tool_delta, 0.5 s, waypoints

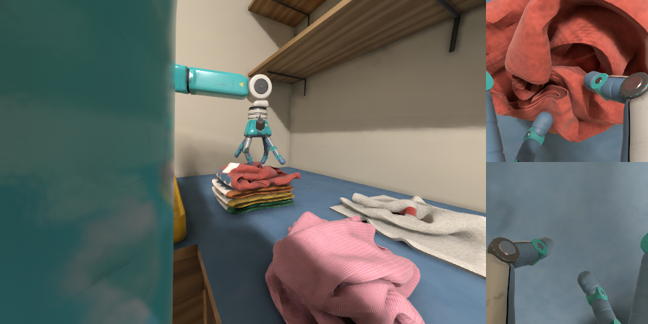R 518 31 -162, 0 100 0, -97 0 -23, 34, tips 0 -24 123, 91 0 113, 0 24 123, -96 0 109. L 44 74 506, 0 100 -1, -71 -1 -71, 43, tips 0 29 123, 91 0 113, 0 -28 123, -96 0 108. Base. Head 60 9. Camera 195, 0 15 99, 100 0 0

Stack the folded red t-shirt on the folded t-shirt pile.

R500500500t500500500i504500496m500500500r500500500 L499501530500500499500t500500500i505500496m500500500r500500500 B500500500 E499500
